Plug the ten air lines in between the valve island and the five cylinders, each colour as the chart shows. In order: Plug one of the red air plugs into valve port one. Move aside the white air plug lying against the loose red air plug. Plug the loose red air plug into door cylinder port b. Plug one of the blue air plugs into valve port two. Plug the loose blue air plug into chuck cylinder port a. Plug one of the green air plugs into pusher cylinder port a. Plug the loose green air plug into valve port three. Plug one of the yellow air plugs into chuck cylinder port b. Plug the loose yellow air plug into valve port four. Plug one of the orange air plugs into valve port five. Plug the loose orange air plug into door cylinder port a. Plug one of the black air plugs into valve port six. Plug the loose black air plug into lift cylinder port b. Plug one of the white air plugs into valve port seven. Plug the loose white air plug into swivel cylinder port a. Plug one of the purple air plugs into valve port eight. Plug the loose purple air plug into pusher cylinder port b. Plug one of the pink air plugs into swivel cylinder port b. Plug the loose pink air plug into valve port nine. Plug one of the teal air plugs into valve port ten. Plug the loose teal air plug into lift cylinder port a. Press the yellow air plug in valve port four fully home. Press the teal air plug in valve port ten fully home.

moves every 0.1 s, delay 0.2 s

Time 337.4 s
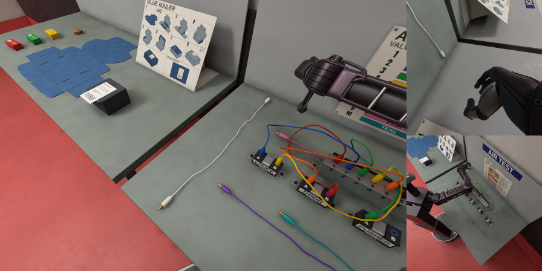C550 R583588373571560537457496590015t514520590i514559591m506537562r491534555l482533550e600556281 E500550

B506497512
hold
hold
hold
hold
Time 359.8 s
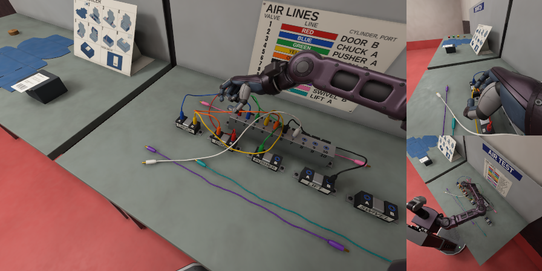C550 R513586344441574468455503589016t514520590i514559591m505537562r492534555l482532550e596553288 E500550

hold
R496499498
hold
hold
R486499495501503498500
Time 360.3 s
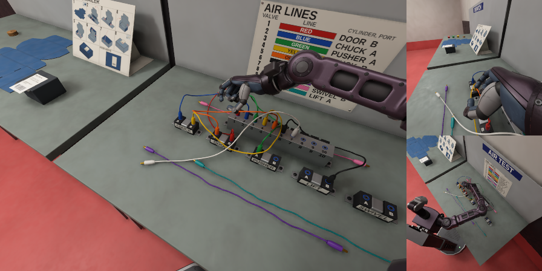C550 R513586343441574467455503589016t514520590i514559591m505537562r492534555l482532550e595553288 E500550

R470499490502506496500
R453499485503509494500
R445500483503510493500
R442504482504511493500
R444510483504510493500
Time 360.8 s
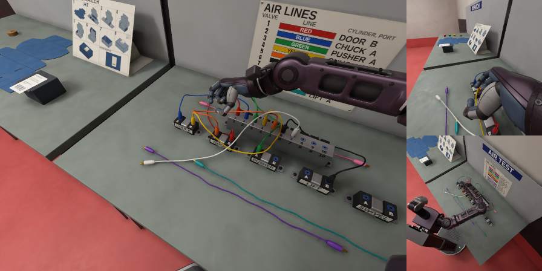C550 R500587340443578475463503593016t514520590i514559591m505537562r492534555l482532550e588543293 E500550

R451519486504508494500
R458528489503506495500
R465537492502504495500e464523520
R472541495502501496500e469524515
R476544496502500496500
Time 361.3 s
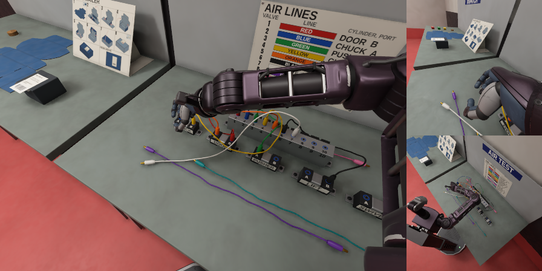C550 R477596334450585486476501597016t514520590i514559591m505537562r492534555l482532550e568546305 E500550

R477545496502499496500
R477544496502500496500
R478543496501500497500e474531504
R483534496501500498500e478524502
R489523497501499498500
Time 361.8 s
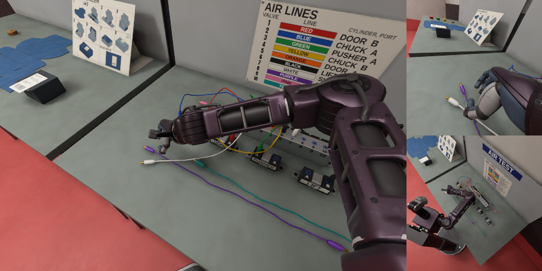C550 R466615332455589488476500597016t514520590i514559591m505537562r492534555l482532550e557558309 E500550

R494511498
hold
R499500500
hold
hold
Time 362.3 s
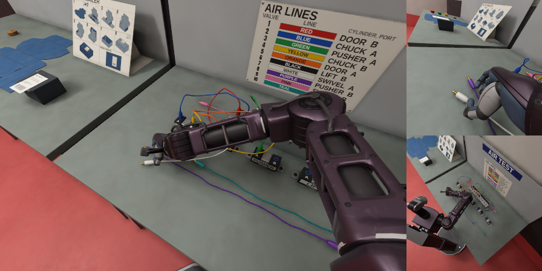C550 R461626332458590489475500597016t514520590i514559591m505537562r492534555l482532550e550565310 E500550

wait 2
R497505498
R493511497500501500500
R490517496
R489519497
R492518497
R494514498
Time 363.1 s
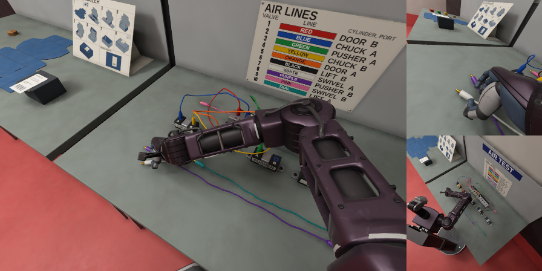C550 R458632331457590489476500597016t514520590i514559591m505537562r492534555l482532550e547571309 E500550

R497509498e496506499
R498505499e496502500
Re498501500
R499501499
Rt500505500i500495500
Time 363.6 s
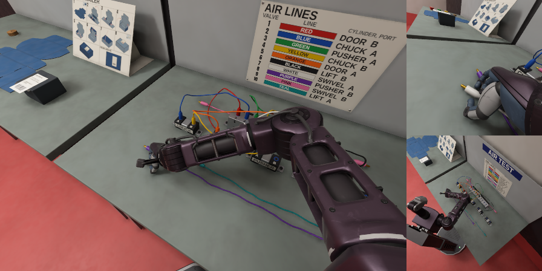C550 R457636330457590489476500597016t514520590i514559591m505537562r492534555l482532550e545574309 E500550

hold
hold
Ri501495500
hold
Rt500502500i501495500
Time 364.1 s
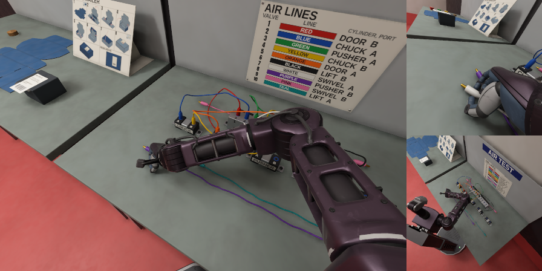C550 R457636330457590489476500597008t515524590i515554591m505536562r492534555l482532550e545574309 E500550

Rt500503500i500495500
Ri500495500
Rt500502499i500497498
Rt501508496i502491495m500500498r500500498l500501498
Rt501514493i503487492m500500497l501500498
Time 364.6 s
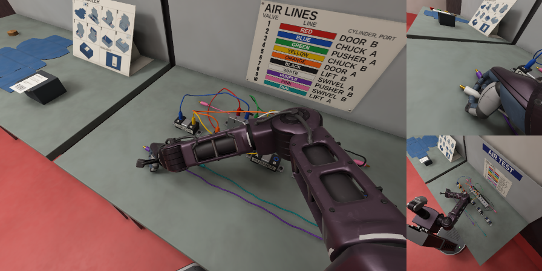C550 R457636330457590489476500597005t515526591i515549592m505536562r492534555l482532550e545574309 E500550

Rt501510496i502490495r500500497l501500498
Rt500506498i501494497m500500497l501500498
Rr500500498
Rm500500497r500500498l500500498
Ri501493497r500500498l500500498
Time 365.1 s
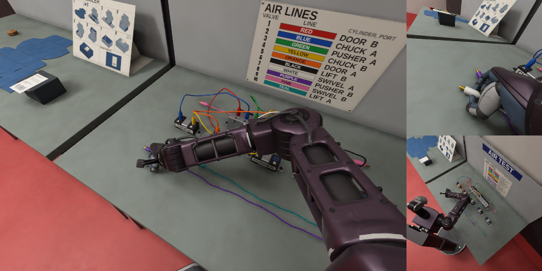C550 R457636330457590489476500597003t514527590i515548591m505536558r492533552l483533547e545574309 E500550

hold
Rm500500498r500500498l500501498
hold
hold
Rt501507498m500501498r500501498l500501499
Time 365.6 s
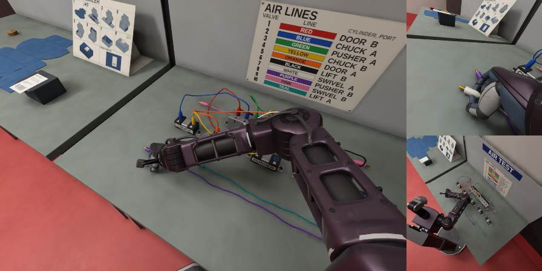C550 R457636330457590489476500597003t514527590i515548592m505537555r492533550l482533544e545574309 E500550

R499495499
R501488499501500499500
R507472497505497497500e507477504
R514458496509493494500t501507497r499501499e514463505
R520448494512491492500e519453504
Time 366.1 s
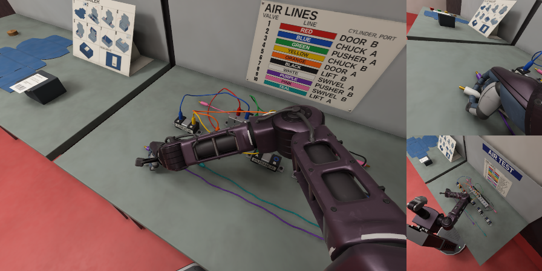C550 R457633330458590490476500597004t514527590i515548592m505537553r492534548l482535543e545573309 E500550

R522445493513490491500t501508496i502491495r500501500
R523443493514489491500t501510496i502490494r500501500e521445497
R523444493514488491500t501511495i502488493e520444492
R523447494514488490500t502512494i503487492e521447488
R524450495514488490500t502514494i502486492e523452484
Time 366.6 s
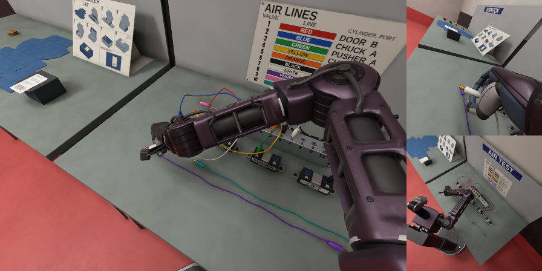C550 R468608328471596504459484590003t514527590i515548592m505537553r492536547l482535543e554552310 E500550

R526458498514488491500t502514493i501486491e526460482
R529468501515487492500e530471480
R531482505514487492500
R531491508514487492500t502510496i501490494l500501499
R527498509512489494500t502506498i501493496r500501499
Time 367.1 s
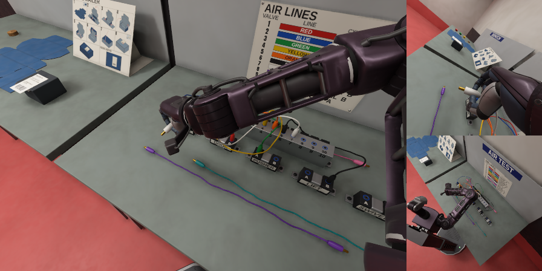C550 R483587328483595526436470571003t514528590i516548592m505537553r491536547l482535543e569529300 E500550

R521500507509491495500
R512500504505494497500
hold
R500500500
hold
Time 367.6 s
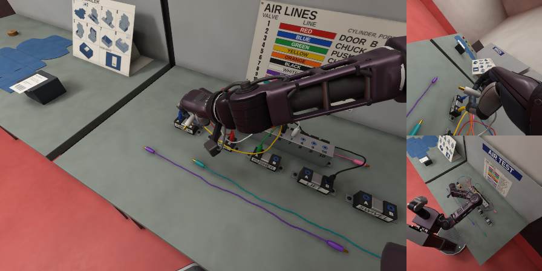C550 R492586332486592536426466557003t514527590i516548592m505537553r492537546l482536542e579529295 E500550

hold
hold
B499499499
B495494493
B487484483
B477472471
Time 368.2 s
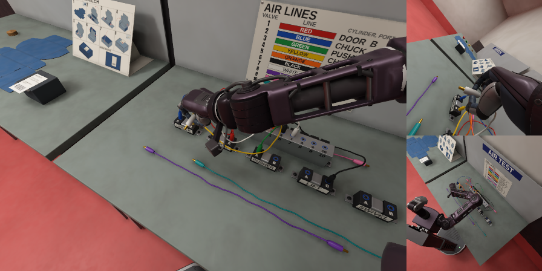C550 R493586332486592536426466558003t514527590i516548592m505537553r492537546l482536542e580529295 E500550

B469463460
B463457452
B460455450
B461455451
B465459455
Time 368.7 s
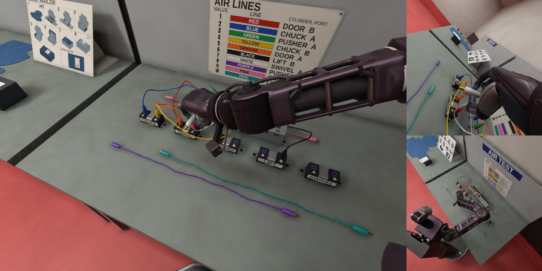C550 R493586331485592536426466558003t514527590i516548592m505537553r492537546l482536542e579529295 E500550

R497500500 B472467464
B480477474
B490488487
hold
hold
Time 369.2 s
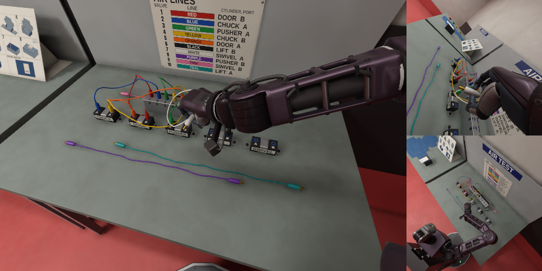C550 R491586332485592536426466557003t514527590i516548592m505537553r492537546l482536542e576529298 E500550

hold
hold
hold
hold
hold
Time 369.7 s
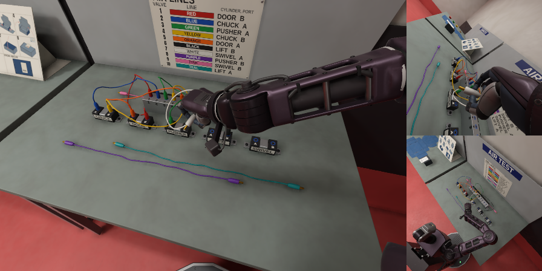C550 R492586332486592536426466558003t514527590i516548592m505537553r492537546l482536542e579529295 E500550

hold
hold
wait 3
R507500502503497498500t502507498
R515500505507493497500
R525500508511490495500
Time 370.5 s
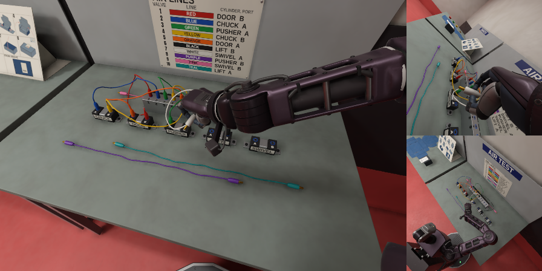C550 R492586332486592536426466558003t514527590i516548592m505537553r492537546l482536542e579529295 E500550

R530500510513488494500
R532500511514486493500
R532500511514486493500t502508497
R532501512514486493500t502509496i501491495
R533501512514486494500t502511495i501489493
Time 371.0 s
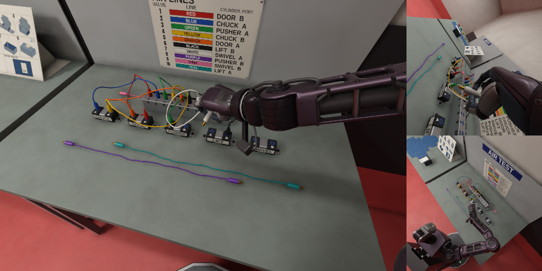C550 R506586337486585551413464534004t515527591i516548592m505537553r492537546l482536542e592532285 E500550

R533501512514486493500t502512494i502488492
R533501512514486493500t502513494i501487491
R532502512514487493500t502512495i500488492
R531505512513487493500t501507497i502493496
R529509511514487493500t501509497i502491496
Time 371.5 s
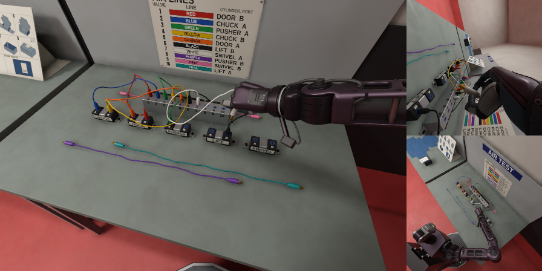C550 R523586344480572566405470504003t516527590i515548592m505537553r492537546l482536542e601535276 E500550

R527515509514487494500t501507498i501492496
R524523507515487494500t501509496i501490494
R520530506515488494500t501510496i501489493
R515536504514489494500t501512494i499487491
R510540502513491495500t502511495i496489492
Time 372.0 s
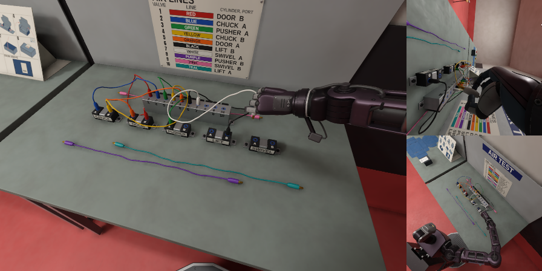C550 R536593349471557577404483476003t516527590i520548592m505537553r492537546l482536542e606547272 E500550

R506542500513492496500t503507497i496492495
R504540499512493497500i498493496
R503532499509494497500
R502522499506496498500
R501510499503498499500
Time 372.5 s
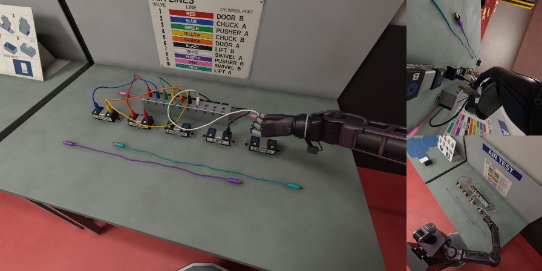C550 R541613350463542583408497460004t516527590i516548592m505537553r492537546l482536542e605563273 E500550

hold
R499500499
hold
hold
R499499500
hold
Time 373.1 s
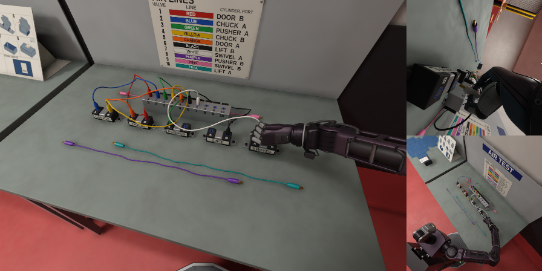C550 R541617350461540583409500458004t517527590i515548592m505537553r492537546l482536542e605565273 E500550

hold
Rt499507497
hold
hold
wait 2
R499501499502500496500
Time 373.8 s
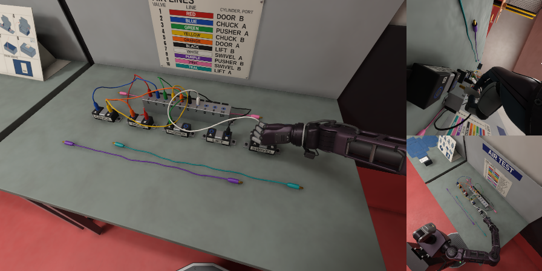C550 R541617350461540583409500458004t516527590i515548592m505537553r492537546l482536542e605565273 E500550

R498503499504500493500
R499504499504500494500
R499504499503500496500
R499505499
R499506499
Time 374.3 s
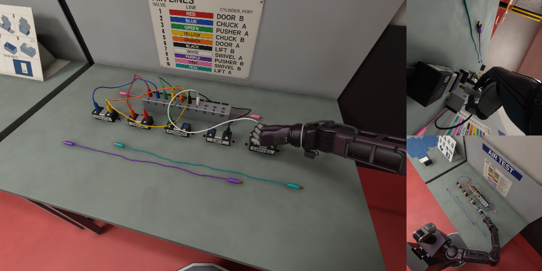C550 R541618350464539585410507458004t515527590i515548592m505537553r492537546l482536542e605564273 E500550

R499506500
R499505500
hold
Rt501509497i502492496
Rt502510496i502490495
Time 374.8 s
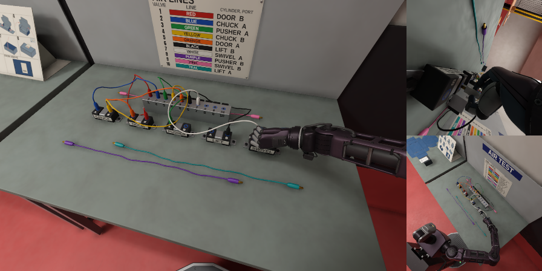C550 R541620350464538585410509458004t515527590i515548592m505537553r492537546l482536542e605566274 E500550

Rt502512495i502489494
Rt502513494i502488492
Rt502514493i502486491
Rt502514493
hold
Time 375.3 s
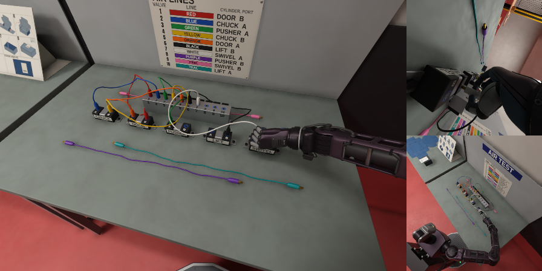C550 R541620350464538585410509458003t515528590i516548592m505537553r492537546l482536542e605566274 E500550

hold
R501502500498500504500
R503503501496500509500t503520488i504481486r500500501l500499501
R504505502494500511500t503521487i504479484
R503508502495500511500t504522487i505479484
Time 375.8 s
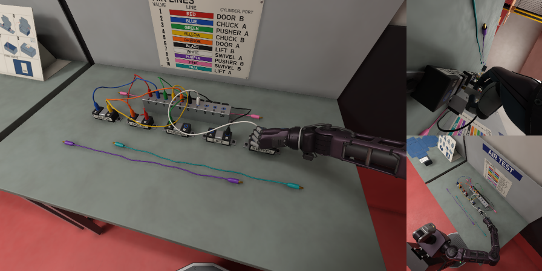C550 R542621350463539584410505458003t515528590i516548592m505537553r492537546l482536542e605567274 E500550

R501510501496500508500
R500512500497500505500r500500499
R500513500498500503500
R500512500498500502500
hold
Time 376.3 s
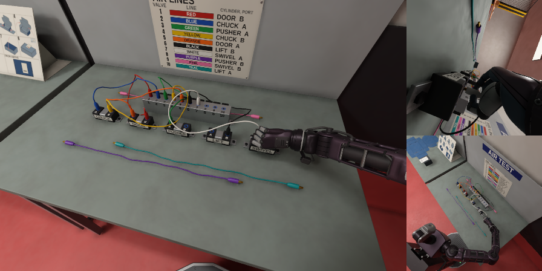C550 R542623351457538582410490457002t513529589i515548592m505537553r492536547l481535543e603572275 E500550

R501508500499501500500
hold
hold
R501505501501500497500
R501502500502500495500
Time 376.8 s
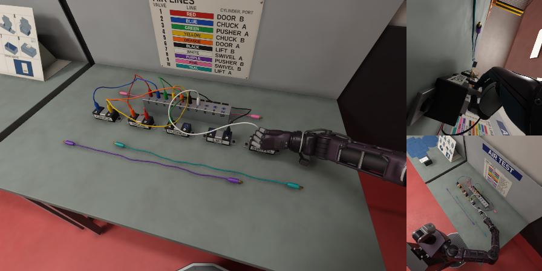C550 R542624351456538582410487458001t512529589i515548592m505537553r492536547l481535543e603572275 E500550

R501499500503500493500
R501496500503500493500
R501497500502500495500
hold
R500498500
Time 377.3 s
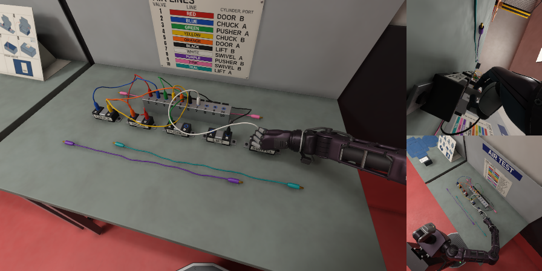C550 R542623350460539583410497457002t515529590i515548592m505537553r492536547l481535543e604569274 E500550

hold
hold
Rt502511495i503488493
Rt499500500i500499500
Rt500498500i500502500
Rt500496500i500503500
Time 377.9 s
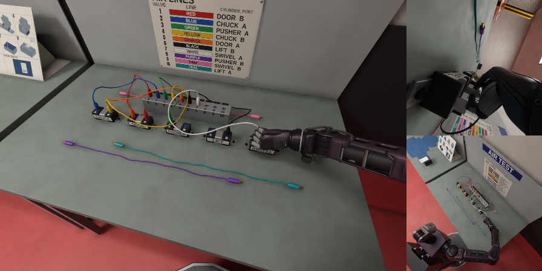C550 R542622350460539583410498457003t515528590i515549592m505537553r492536547l481535543e604569274 E500550

R500499500t499491500i499509499m500499502r500500501l500500501
Ri499510498m500500505r500497503l501499503
Rt499496500i499507499m500500505r500499504
Ri500501500m500500505r500498504l501499504
R500498496m500500505r500499505l500499503
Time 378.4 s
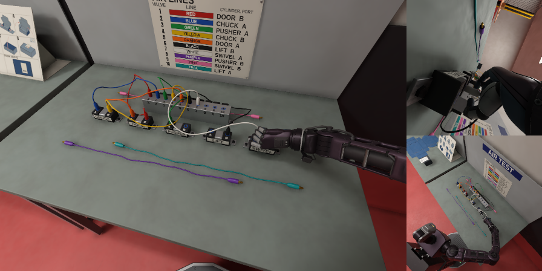C550 R542622351460539583410498458017t514519590i514560591m505537557r492534549l482534545e604569274 E500550

R502495492l500499503
R505488486500501500500r500501503
R506479482500503500500m500500501r500500501
R504467482499506500500r500500501
R498456487498511501500
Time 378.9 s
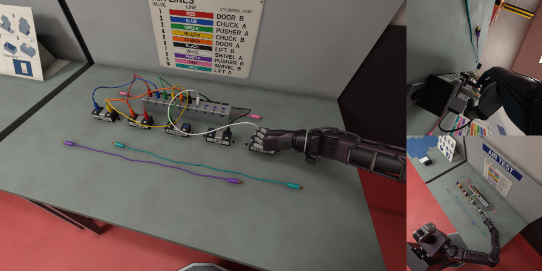C550 R544618346462539584409498459016t514520590i514559592m505537562r492534555l482533549e607566268 E500550

R492449493497515502500l500500501
R489448497497517503500
R484453502496517503500
R479460508494517502500
R472470515493517502500
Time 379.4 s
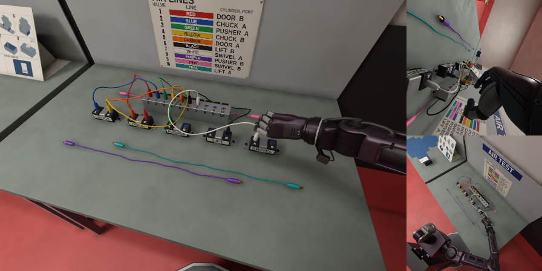C550 R542595343481542589402493483016t514520590i514559592m505537562r492534555l482533550e612554261 E500550

R467480522492517501500
R463489526491516501500e469476546
R460494529490516501500
R462498528490514501500
R467499524492512501500
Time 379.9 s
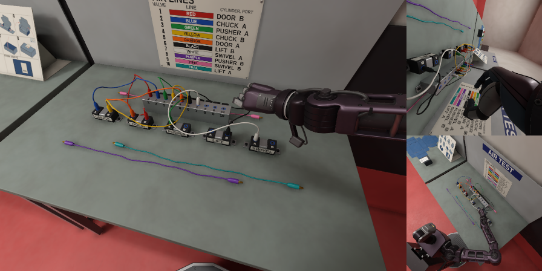C550 R527586354505555583401490512016t514520590i514559592m505537562r492534555l482533550e599539280 E500550

R477499516495508501500
R488499507
R496499501500501500500
hold
R498499499500500500500
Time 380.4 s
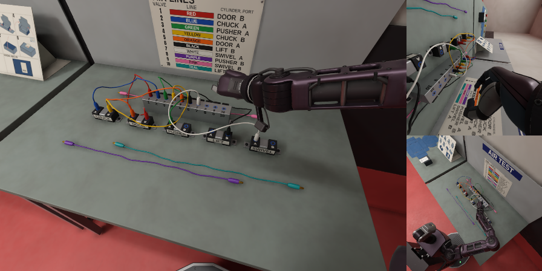C550 R518587361514562577404491525016t514520590i514559592m505537562r492534555l482533550e588534291 E500550

hold
R499499499
hold
B499505497
B497513491
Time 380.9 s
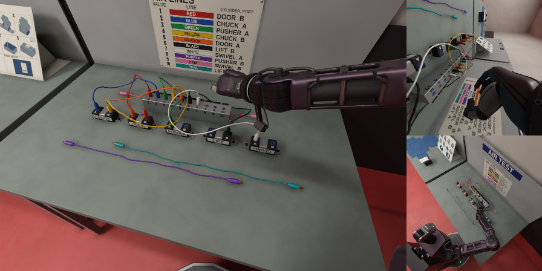C550 R518586360514562577404491525016t514520590i514559592m505537562r492534555l482533550e588534291 E500550

B494522484
B492531478
B490540471
B488547466
B487553462
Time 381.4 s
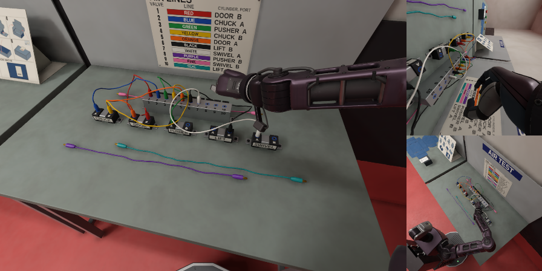C550 R517586360514562577404490525016t514520590i514559592m505537562r492534555l482533550e587534291 E500550

B486559458
B485564454
B485567452
B485570450
B484570451
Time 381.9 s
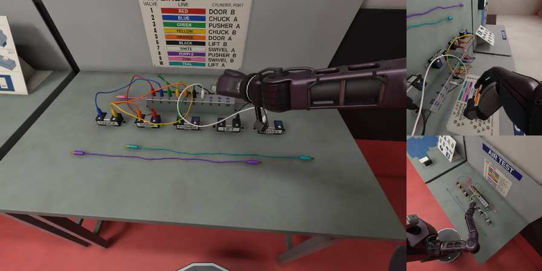C550 R517586361514562577404490525016t514520590i514559592m505537562r492534555l482533550e587534291 E500550

B484570450
B484567452
B485563455
B486558458
B488554461
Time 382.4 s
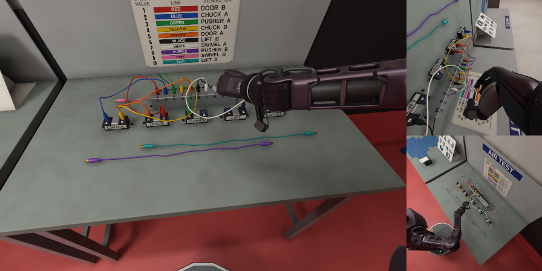C550 R518586361514562577404491525016t514520590i514559592m505537562r492534555l482533550e589534291 E500550

B489548466
B491539472
B492531478
B494521485
B496512491
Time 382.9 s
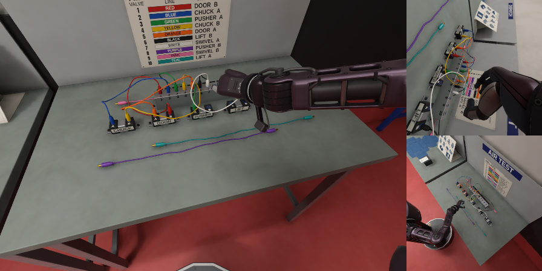C550 R518586361514562577404491525016t514520590i514559592m505537562r492534555l482533550e589535291 E500550

hold
hold
hold
hold
hold
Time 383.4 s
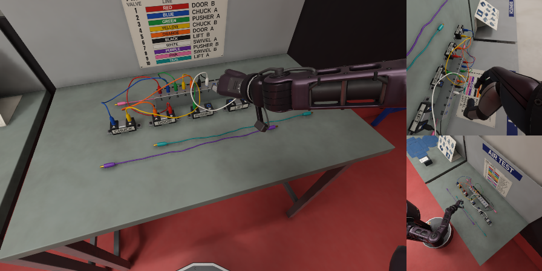C550 R518586360514562577404490525016t514520590i514559592m505537562r492534555l482533550e588534290 E500550

hold
hold
hold
R506499504499504500500
R514499509498509500500
R523499514497514500500
